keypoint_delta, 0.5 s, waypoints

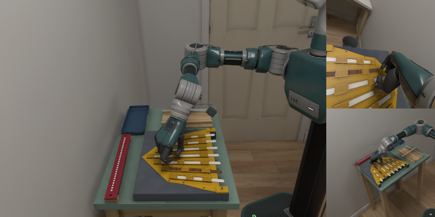R -7 555 637, -1 100 0, -66 0 -75, 10, tips 17 28 106, 18 64 107, 6 43 73, -10 40 65, -21 39 59. Base. Camera 1472, -4 49 87, 100 7 0

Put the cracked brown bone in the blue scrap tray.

R606508470487499513515499489t500500500i499502500m500500501r500500500l500500499 B500500500
